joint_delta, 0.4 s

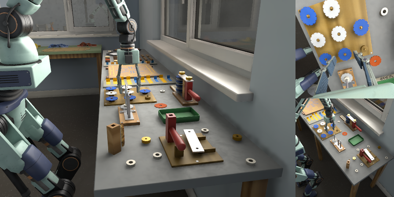R joints 6 38 22 116 -28 30 -54, 454 94 57, 1 0 -100, 100 -1 1, 68. Torso joints 336. Base. Camera 366 -1000 384, 15 93 -33, 99 -16 -1

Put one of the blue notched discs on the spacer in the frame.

R487525481498484473510500 B500500500
